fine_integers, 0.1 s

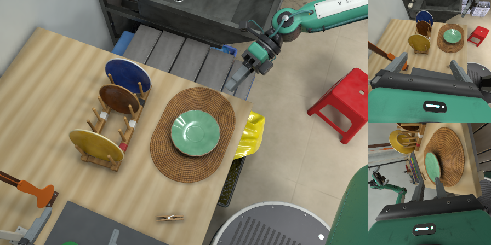R 452 -306 104, 29 84 -45, -9 -44 -89, 28. L 537 173 290, 29 -73 -62, -96 -20 -22, 110. Camera 353 134 882, 19 -34 -92, -88 -48 0
45160,-30599,10379,-20275,2748,-2471,2777,53701,17254,29014,18702,-16917,11038,11000

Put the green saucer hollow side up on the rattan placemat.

done
